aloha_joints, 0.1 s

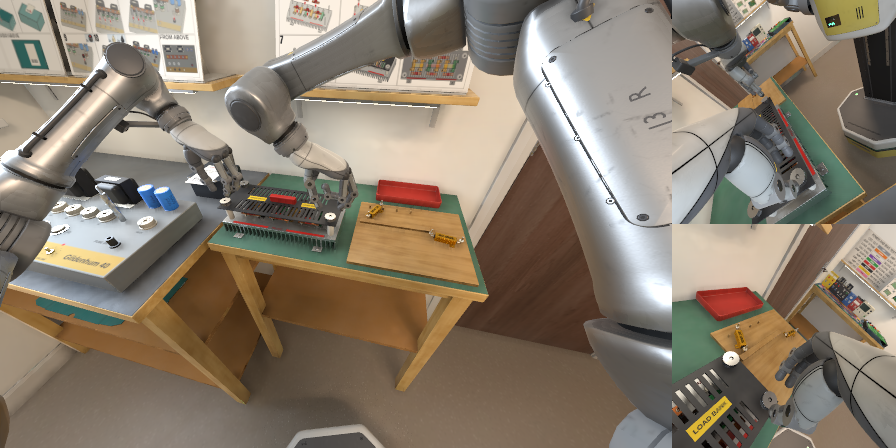R joints 126 27 -113 79 -60 102 -27, 549 -26 130, 0 -1 -100, -6 -100 1, 32, tips 15 26 134, 26 75 136, 6 74 135, -10 44 71. L joints 70 55 -32 87 117 -103 -55, 631 237 131, 0 0 -100, 34 94 0, 32, tips 15 -27 134, 26 -75 136, 6 -75 135, -11 -44 72. Torso joints 564. Base. Head -5 41. Camera 140 -5 421, 75 -6 -65, -8 -100 0
[1.218, 0.952, -0.557, 1.512, 2.045, -1.802, -0.952, 0.31, 0.015, -0.027, 0.134, 0.026, -0.075, 0.136, 0.006, -0.075, 0.135, -0.011, -0.044, 0.072, 2.202, 0.472, -1.970, 1.386, -1.053, 1.781, -0.473, 0.31, 0.015, 0.026, 0.134, 0.026, 0.075, 0.136, 0.006, 0.074, 0.135, -0.010, 0.044, 0.071, 0.564, 0.000, 0.000, 0.000, -0.082, 0.708]

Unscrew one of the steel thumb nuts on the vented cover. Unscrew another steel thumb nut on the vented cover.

[1.206, 0.949, -0.559, 1.511, 2.036, -1.796, -0.964, 0.31, 0.014, -0.027, 0.134, 0.026, -0.075, 0.136, 0.006, -0.075, 0.135, -0.011, -0.044, 0.071, 2.190, 0.464, -1.972, 1.386, -1.058, 1.770, -0.463, 0.30, 0.014, 0.026, 0.134, 0.025, 0.074, 0.135, 0.006, 0.075, 0.135, -0.010, 0.044, 0.071, 0.563, 0.000, 0.000, 0.000, -0.082, 0.708]
